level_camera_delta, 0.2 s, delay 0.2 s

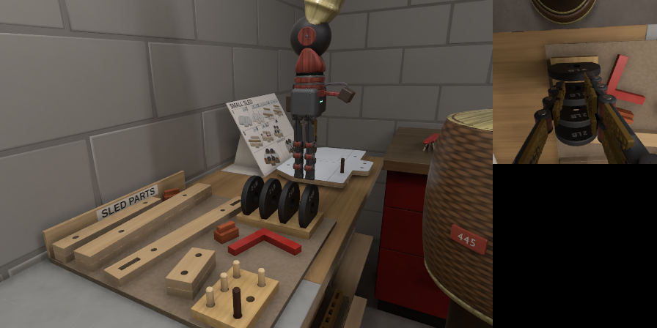R 133 226 691, 1 100 1, -49 1 -87, 29. Base. Camera 390, -1 29 96, 100 3 0

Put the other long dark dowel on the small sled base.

R452501410499500501500
